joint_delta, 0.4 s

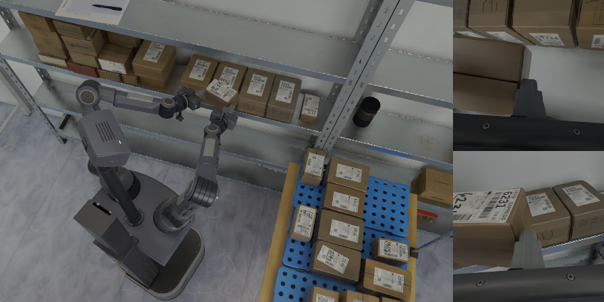R joints 8 4 25 114 69 -17 98, 556 -159 1257, 93 13 -34, 12 -99 -6, 0. L joints 1 27 49 105 70 -45 -85, 563 -7 1257, 91 -23 -34, 22 97 -7, 0. Torso joints 575. Base. Camera -289 -615 2583, 42 24 -87, 52 -85 2

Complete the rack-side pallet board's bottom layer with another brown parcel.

R499501504500493511507501 L500501504501497511501501 B505486479
